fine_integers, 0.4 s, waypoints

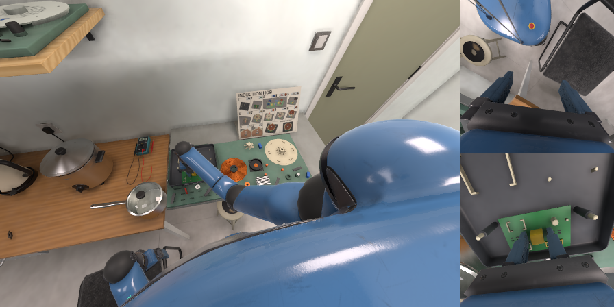R 546 -31 849, 0 0 -100, -29 -96 0, 38. L 221 248 861, 0 0 -100, -20 98 0, 94. Base. Camera 95 -32 1620, 51 -26 -82, -45 -89 0
54633,-3067,84884,31030,-4611,-19,3803,22075,24813,86098,3124,-31231,36,9400,0,0,0

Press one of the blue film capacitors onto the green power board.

54591,-3151,86181,31030,-4610,-13,3803,22071,24807,86098,3124,-31231,36,9400,14,-7,0
